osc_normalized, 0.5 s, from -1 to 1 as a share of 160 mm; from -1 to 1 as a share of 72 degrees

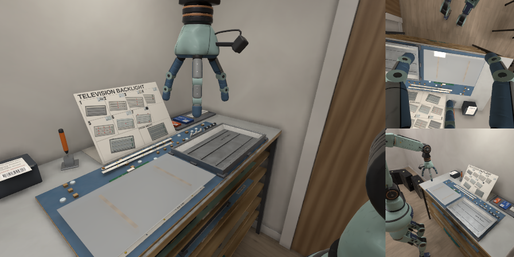R 329 102 332, 0 0 -100, 0 100 0, 142, tips 0 -82 147, 71 41 147, -71 41 147. Base. Camera -47 333 440, 80 -47 -37, -51 -86 1

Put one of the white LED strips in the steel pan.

[0.000, 0.000, 0.000, 0.000, 0.000, 0.000, -1.00, 0.000, 0.000, 0.000, 0.000, 0.000, 0.000, 0.000, 0.000, 0.000, 0.342, -0.292, 0.075]
